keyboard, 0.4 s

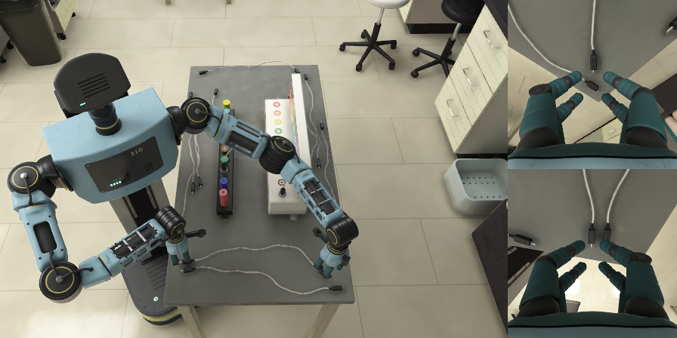R -238 1226 533, -1 100 0, 23 0 -97, 19, tips 19 -17 131, 19 18 131, -19 17 131, -19 -17 131. L 240 1216 483, 0 100 -7, 78 4 63, 28, tips 19 22 131, 19 -22 131, -19 -22 131, -19 22 131. Base. Camera 1306, 0 82 58, 100 0 0

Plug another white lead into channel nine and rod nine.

R> d3 f10 w1 j1 L> a1 f14 w3 x1
